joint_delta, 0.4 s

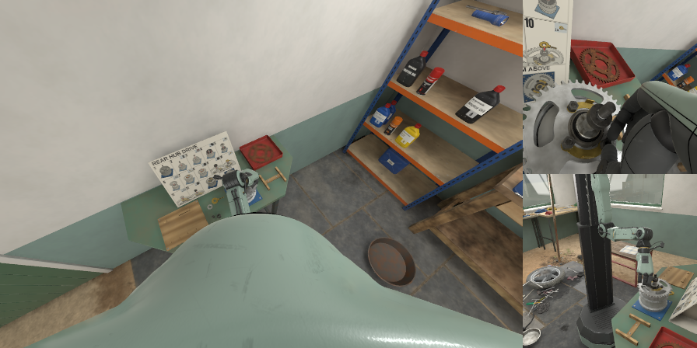R joints -13 1 104 -22 -81 43, 551 48 145, -8 5 -100, 85 -51 -9, 0, tips 22 40 129, 25 68 131, 8 52 89, -14 48 79. Torso joints 827. Base. Head -3 58. Camera 99 -4 992, 53 -3 -85, -5 -100 0

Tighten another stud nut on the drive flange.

R443562424394340837499t501510496i502491496m500500493r500500495 B500500500
